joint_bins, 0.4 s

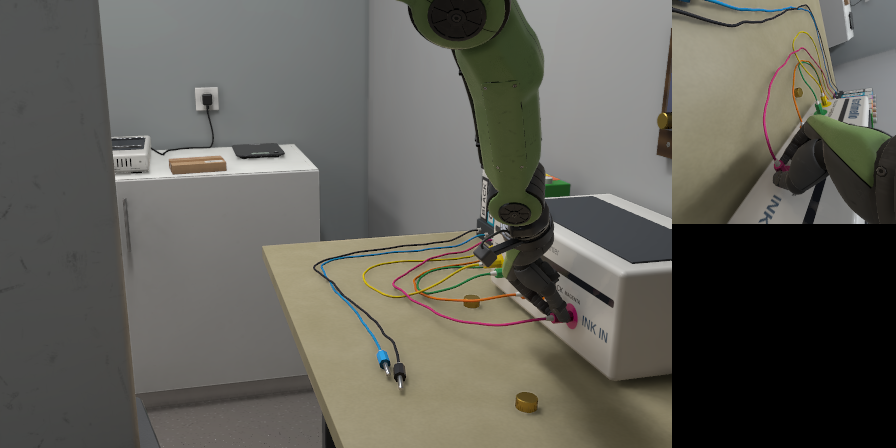R joints -48 59 59 -7 42, 71 -714 63, -35 -51 -79, 94 -20 -29, 5, tips 15 35 124, 15 64 126, 7 45 63, -10 43 56. Torso joints 901. Base. Camera -643 -54 461, 87 -40 -28, -42 -91 -1

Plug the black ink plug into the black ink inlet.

109 141 150 114 147 45 128 121 128 128 131 128 127 127 134 128 127 133 128 128 128 128
